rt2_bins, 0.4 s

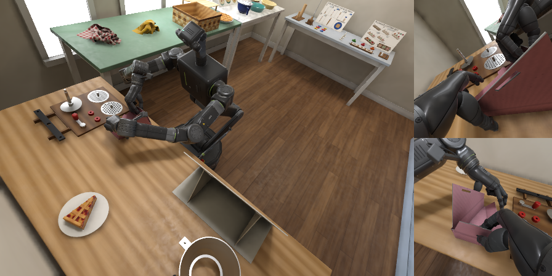R 509 14 893, -12 44 -89, 99 11 -7, 0, tips 16 42 124, 24 52 125, 8 53 125, -10 43 56, -22 42 51. L 643 46 866, -12 -25 -96, -16 96 -23, 96, tips 16 9 124, 24 -103 125, 6 -103 126, -10 -40 66, -22 -39 60. Base. Camera 894 754 1676, -54 -38 -75, -72 67 18

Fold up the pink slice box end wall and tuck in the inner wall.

0 128 128 128 128 128 128 255 128 128 128 128 128 128 128 128 128 128 128 128 128 128 128 129 124 121 153 132 129 6 128 124 128 128 128 128 128 128 128 128 128 128 128 128 128 128 128 128
